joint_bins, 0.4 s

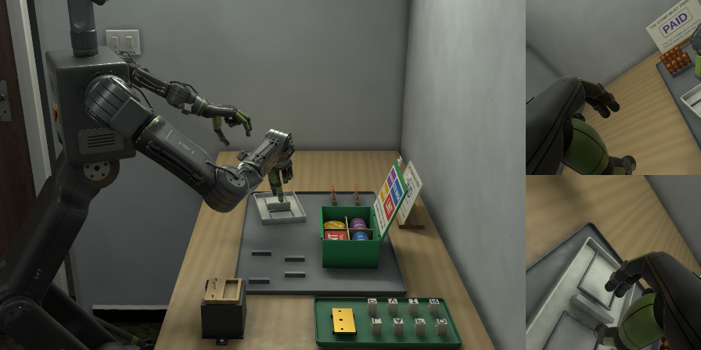R joints 45 25 -53 85 61 -62 -37, 524 -48 57, 16 -5 -99, 26 97 0, 42, tips 15 18 124, 24 75 126, 7 76 125, -10 40 66, -22 39 60. L joints 70 66 -93 129 9 -45 77, 480 177 176, 39 -14 -91, -86 30 -42, 58, tips 15 -10 124, 24 -83 125, 6 -83 125, -10 -40 66, -21 -39 60. Torso joints 446. Base. Camera -183 -1641 778, 36 86 -35, 92 -39 -2

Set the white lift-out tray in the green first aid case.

127 128 128 127 128 129 127 86 128 135 127 127 124 127 128 125 127 128 128 126 129 129 126 128 128 128 128 128 128 128 155 128 128 128 128 128 128 128 128 128 128 128 128 128 128 128 128 128 128 128
